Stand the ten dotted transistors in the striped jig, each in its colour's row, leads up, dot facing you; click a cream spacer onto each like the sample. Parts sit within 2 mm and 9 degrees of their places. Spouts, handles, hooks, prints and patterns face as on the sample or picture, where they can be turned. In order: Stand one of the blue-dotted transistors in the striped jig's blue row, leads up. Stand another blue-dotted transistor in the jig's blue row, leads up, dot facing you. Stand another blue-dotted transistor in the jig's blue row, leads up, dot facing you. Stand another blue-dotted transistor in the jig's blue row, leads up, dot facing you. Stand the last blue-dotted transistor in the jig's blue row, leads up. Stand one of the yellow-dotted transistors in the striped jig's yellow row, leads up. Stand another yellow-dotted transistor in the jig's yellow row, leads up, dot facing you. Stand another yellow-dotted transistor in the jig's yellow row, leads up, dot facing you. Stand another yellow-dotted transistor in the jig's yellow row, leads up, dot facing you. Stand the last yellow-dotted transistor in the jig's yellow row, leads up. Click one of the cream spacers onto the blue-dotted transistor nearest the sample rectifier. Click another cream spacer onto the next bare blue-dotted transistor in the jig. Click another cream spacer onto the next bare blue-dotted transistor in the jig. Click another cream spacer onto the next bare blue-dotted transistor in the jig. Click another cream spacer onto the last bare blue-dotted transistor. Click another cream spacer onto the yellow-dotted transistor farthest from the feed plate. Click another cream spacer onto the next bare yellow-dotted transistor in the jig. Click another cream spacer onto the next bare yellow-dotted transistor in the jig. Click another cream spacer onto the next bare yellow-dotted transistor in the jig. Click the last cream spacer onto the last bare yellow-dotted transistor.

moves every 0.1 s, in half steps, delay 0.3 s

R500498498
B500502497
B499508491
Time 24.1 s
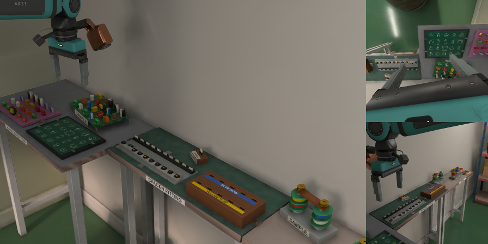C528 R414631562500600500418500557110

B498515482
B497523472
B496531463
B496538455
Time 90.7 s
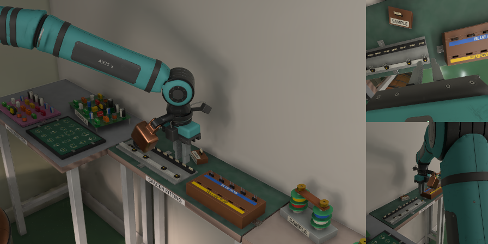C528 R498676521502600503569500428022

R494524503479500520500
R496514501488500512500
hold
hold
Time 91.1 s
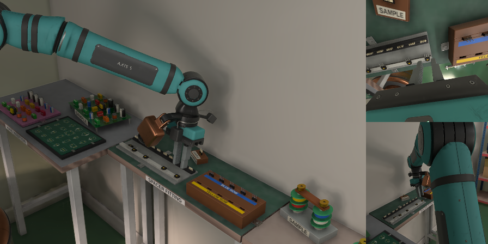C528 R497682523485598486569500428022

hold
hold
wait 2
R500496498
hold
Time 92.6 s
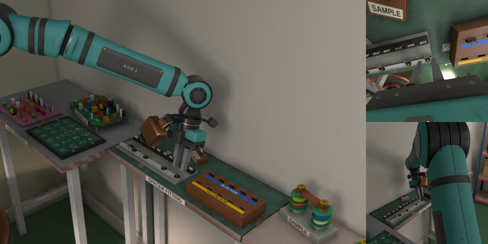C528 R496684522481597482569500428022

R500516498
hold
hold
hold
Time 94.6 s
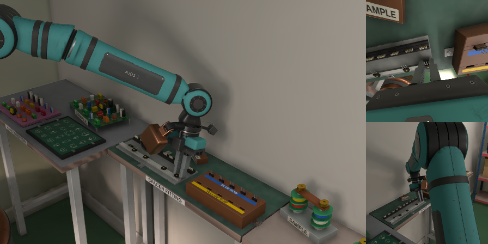C528 R496689522481596482570500429014

R528442464534500465500
R538460454536500463500
R545476445536502463500
R548486442534502463500
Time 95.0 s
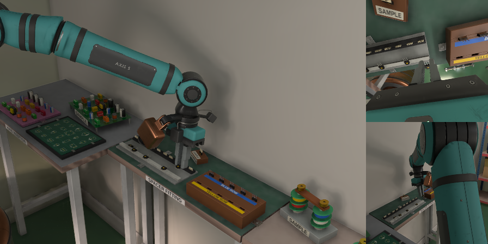C528 R498679520491599491570500429014

R550492440534502463500
R550496440534502461500
R550496440534502461500
R550496440534502461500
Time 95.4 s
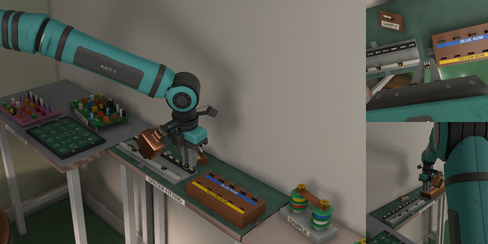C528 R505675513511599511570500428014

R550496440534502463500
R550496440536500463500
R550496440536500463500
R550496440536500461500
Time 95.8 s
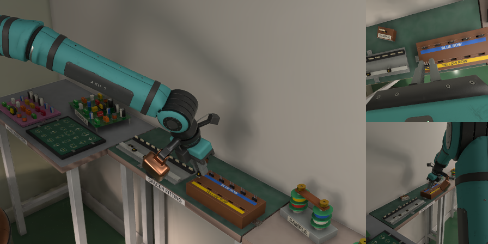C528 R513674503531591529569500428014

R550498440534502461500
R550498440534502463500
R550496440536502463500
R550498440536502463500
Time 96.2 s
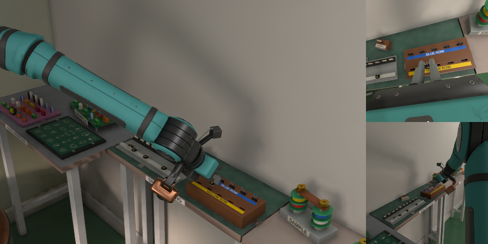C528 R521674494547575546570500428014

R550500442536502461500
R549506444534502463500
R539510456531502468500
R527512469526502473500
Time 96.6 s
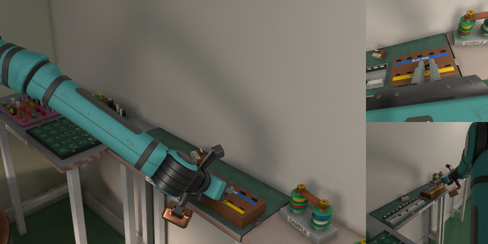C528 R529675484560554558569500428014

R513508483
R505502493508500490500
R500498498
hold
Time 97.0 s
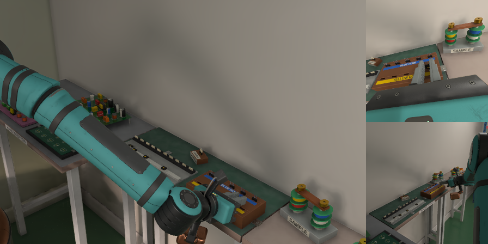C528 R536676477569532565569500427014

hold
hold
hold
hold
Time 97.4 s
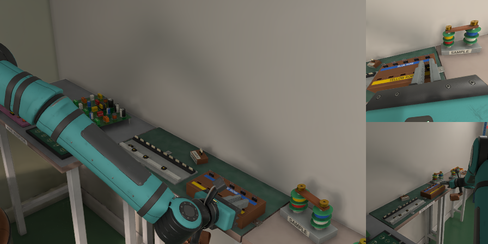C528 R537677476570526566569500427014

R499496504
hold
hold
R499498504
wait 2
R498502502
R498508500
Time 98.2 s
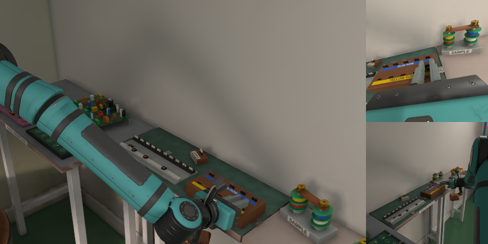C528 R537677476570526566569500427014

R498510502
R500508502500500498500
R501506504
R501506504
R499506504
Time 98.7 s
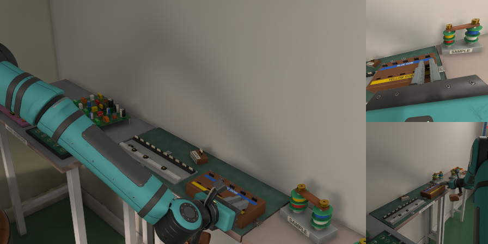C528 R537678476570526566569500427014

R499508504
hold
R498510502498500502500
hold
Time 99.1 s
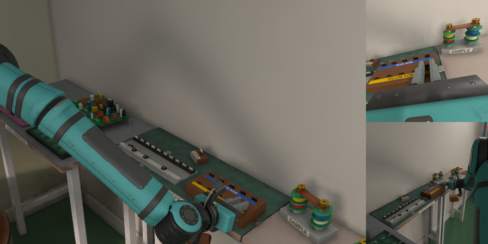C528 R537679476571525566569500427014

hold
hold
R498496502
R498498502500500500510
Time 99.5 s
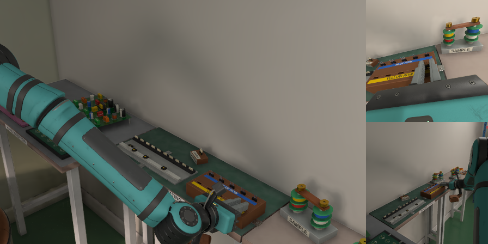C528 R537681476570526566568500427014

R498498502500500500508
hold
R498496502
R498494500
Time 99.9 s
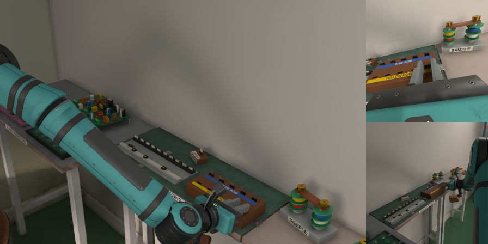C528 R538681476570526566568500427024

R491490496
R484482489498500500500
R469468485493500507500
R457456490486500513500
R448458516476498523500
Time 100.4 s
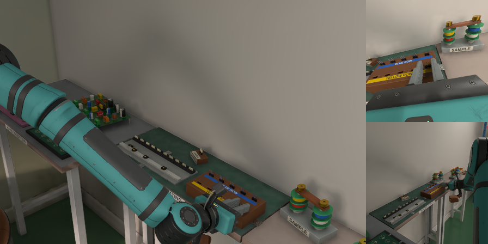C528 R537680476570526566568500427022

R443470543469498528500
R443484565465498533500
R440492574464498535500
R441496576464498535500
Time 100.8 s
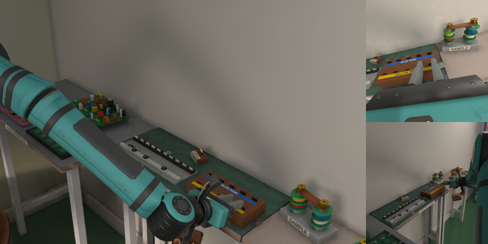C528 R532675475569534564569499427022

R441496578464498535500
R441496578462498536500
R441496578462498536500
R441498578462498536500
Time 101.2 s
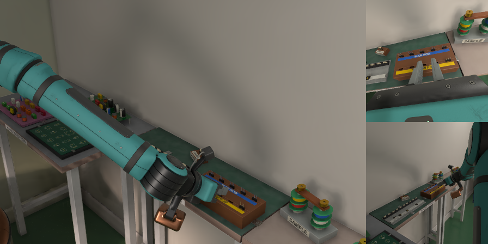C528 R522674485559558556570499428022

R441498578464498535500
R441498578464496535500
R439496578464496535500
R441498578462498536500
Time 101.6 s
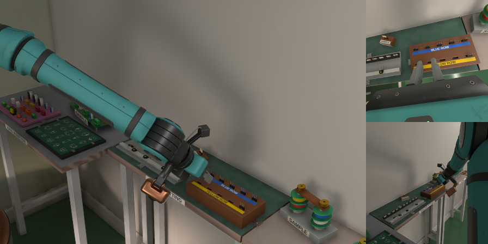C528 R513674498545578543571498429022

R441498576462498536500
R441500576464498535500
R441504576464498535500
R441510576464498537500
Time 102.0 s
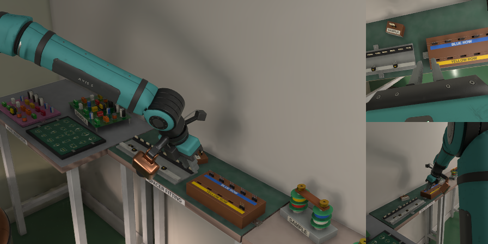C528 R504674510528592526572498431022

R442518574464498537500
R449532566464498535500
R458540557464498535500
R468540538469498530500
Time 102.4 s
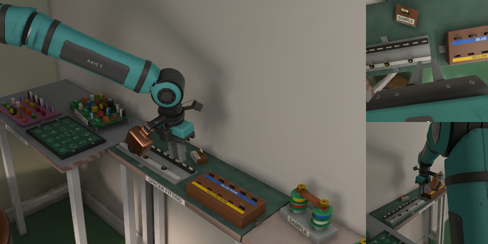C528 R495675523509599507573498432022

R480532524474498525500
R490520510485498517500
hold
hold
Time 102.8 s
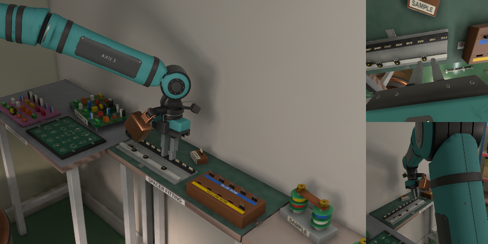C528 R488681532490599487574499433022

R498498498498500500500
hold
hold
R498510498
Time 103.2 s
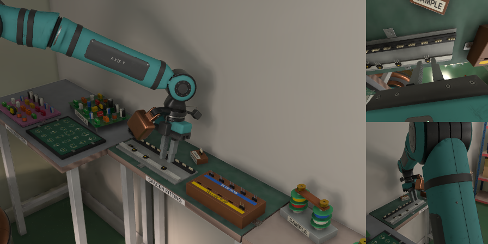C528 R487684533483597481575500434022

R497522496502500500500
R497530496
R497528496
R498522498
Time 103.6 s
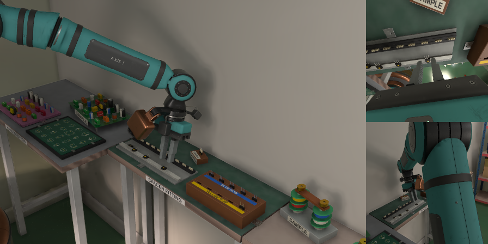C528 R486684533483596480575499434022

R498516498
hold
hold
hold
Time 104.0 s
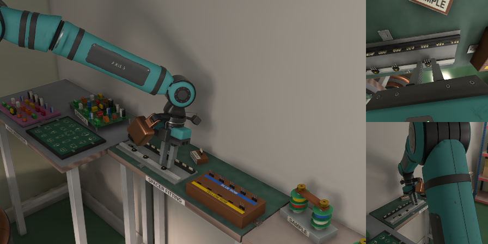C528 R486689533483597481575500434022

R500498500500500500488
hold
hold
R498498498
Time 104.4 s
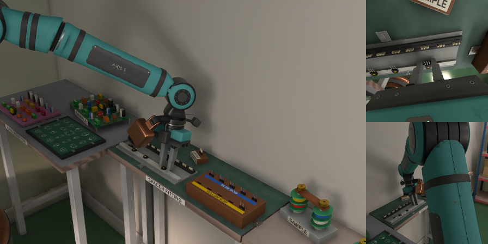C528 R486690533483597481575500434022

R498498498500500500496
R498498498500500500505
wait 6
R497500496
hold
hold
R499488496
R501476496
R504454491507502493500
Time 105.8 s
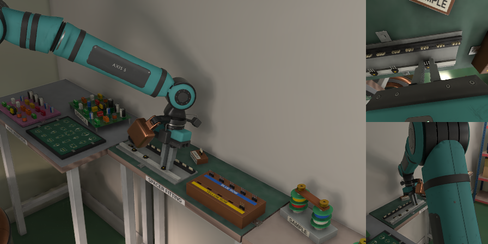C528 R486690533483597480575500434014

R511440484514502485500
R521434472524502477500
R531438460531502470500
R538448452535502467500
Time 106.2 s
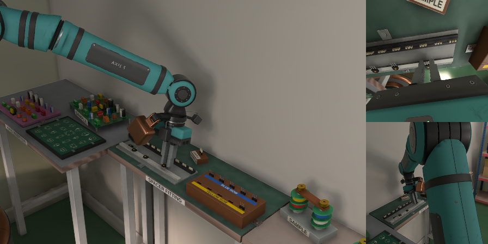C528 R487686532484597482575500434014

R543458445536502465500
R548470442536502463500
R550480440536502463500
R552486440536504463500
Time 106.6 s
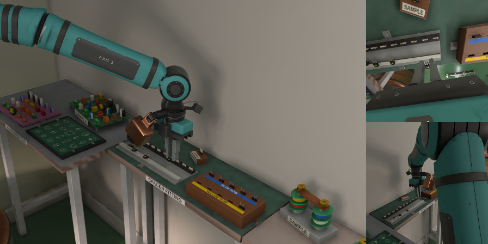C528 R492677526499600498574500433014

R552490438536504463500
R552494438536504463500
R552496438534504463500
R552496438534504463500
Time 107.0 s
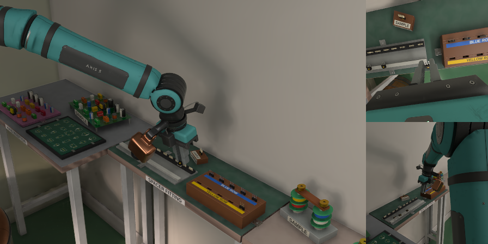C528 R500675517519596518573499432014

R552496438536502463500
R554496437536502463500
R554496437536502465500
R554496437536504465500
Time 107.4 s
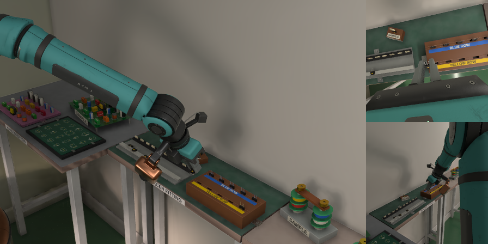C528 R509674508537586536572498430014

R552496438536504463500
R552498438536504463500
R552498438536504463500
R552502440536504463500
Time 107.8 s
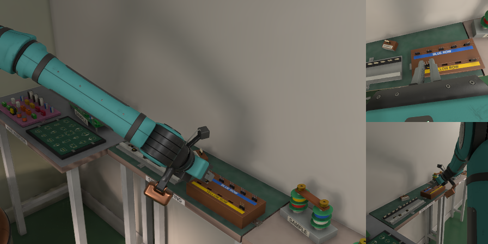C528 R517674498552568551571499429014

R550506442536502463500
R538510452533502468500
R526512467526502475500
R513506483517502483500
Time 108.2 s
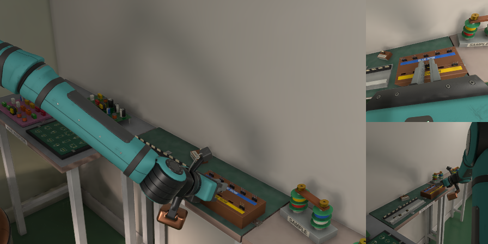C528 R526675488565545561569499428014

R505502495
hold
hold
hold
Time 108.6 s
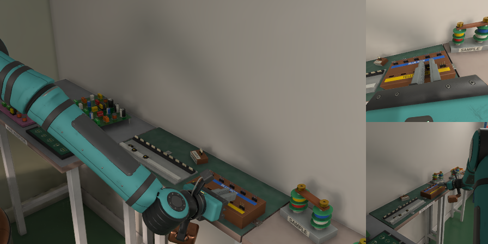C528 R530677482570527566568500427014

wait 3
R499496504
hold
R499496504
hold
hold
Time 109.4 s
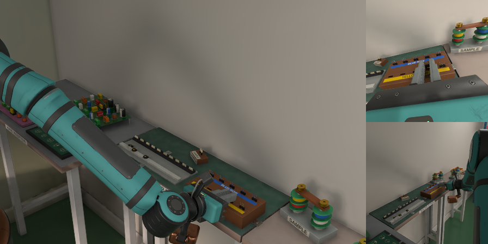C528 R530677482571526566568500427014

R499504504
R499508506
R499510508
R501508506
R501506504
R501506504
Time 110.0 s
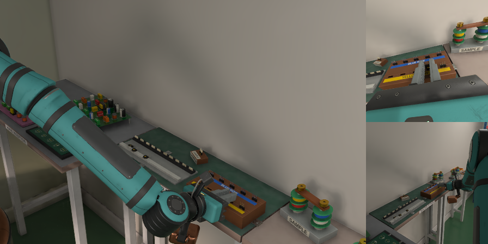C528 R530678483571526566568500427014

R499508504
R499510504
hold
hold
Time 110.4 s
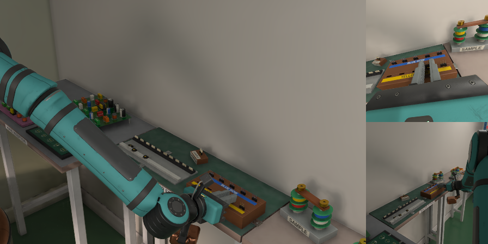C528 R531679483571525566568500427014

R498498502
R496484501
hold
R496488501
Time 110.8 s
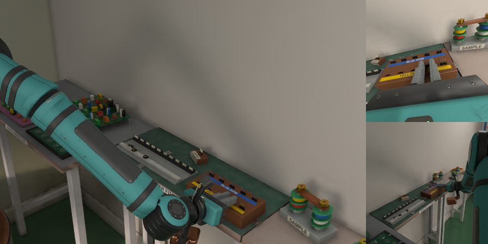C528 R531680483571526566568500427014

R496496501
R498502500
hold
hold
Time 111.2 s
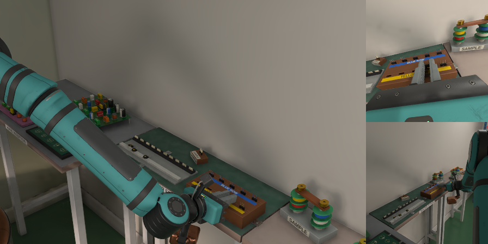C528 R531679483571526566568500427014

hold
hold
hold
hold
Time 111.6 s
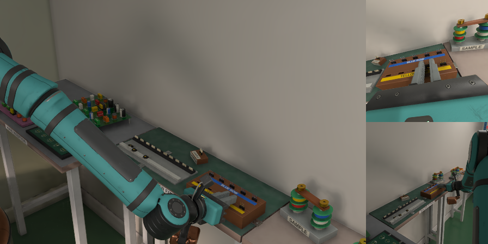C528 R531680483571526566568500427014

R498500502
R498502502500500500510
R498502502500500500508
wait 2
R496496501
R491492496
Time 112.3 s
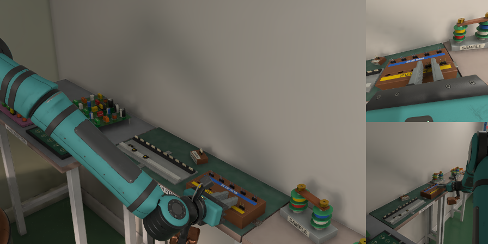C528 R531680483571526566568500427022

R482484491498500500500
R469474496493500507500
R453466509486500515500
R441472535478500522500
R436480559471500530500
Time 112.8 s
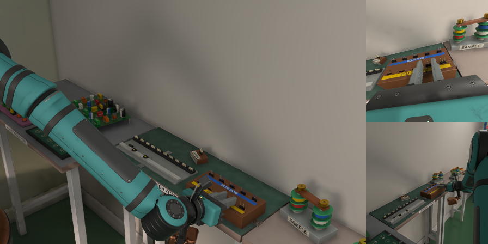C528 R529679482571526566568500427022

R435490575468500534500
R434494581464500537500
R432498584464500537500
R432498586464500537500
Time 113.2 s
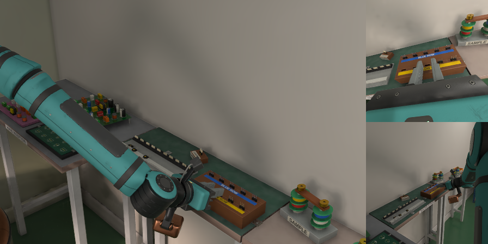C528 R520676488566542562568500427022

R432498586464500537500
R434496583464500537500
R432496584464500537500
R432496584464500537500
